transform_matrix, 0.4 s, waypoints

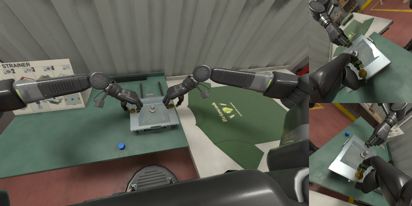R 409 -168 108, 0 0 -100, 8 100 0, 33, tips 15 23 124, 24 71 125, 6 71 125, -10 40 64, -21 40 57. L 411 50 108, 0 1 -100, 8 100 1, 34, tips 15 -23 124, 23 -71 125, 6 -71 125, -10 -40 65, -21 -39 60. Base. Head -9 49. Camera 77 -13 557, 63 -10 -77, -16 -99 0
right matrix: -0.997 0.082 0.000 0.409 0.082 0.997 0.002 -0.168 0.000 0.002 -1.000 0.108; gripper: 0.033; thumb: 0.015 0.023 0.124; index: 0.024 0.071 0.125; middle: 0.006 0.071 0.125; ring: -0.010 0.040 0.064; little: -0.021 0.040 0.057
left matrix: -0.997 0.079 0.003 0.411 0.079 0.997 0.008 0.050 -0.002 0.009 -1.000 0.108; gripper: 0.034; thumb: 0.015 -0.023 0.124; index: 0.023 -0.071 0.125; middle: 0.006 -0.071 0.125; ring: -0.010 -0.040 0.065; little: -0.021 -0.039 0.060
base: 0.000 0.000 0.000
head: -0.157 0.864

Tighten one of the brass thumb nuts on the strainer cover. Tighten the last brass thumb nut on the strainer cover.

right matrix: -0.902 -0.433 -0.003 0.408 -0.433 0.902 0.004 -0.168 0.001 0.004 -1.000 0.108; gripper: 0.032; middle: 0.006 0.069 0.125; ring: -0.010 0.040 0.065; little: -0.021 0.039 0.058
left matrix: -0.903 -0.430 -0.001 0.411 -0.430 0.903 0.008 0.050 -0.002 0.007 -1.000 0.108; gripper: 0.033; ring: -0.010 -0.040 0.066
base: 0.000 -0.001 -0.001
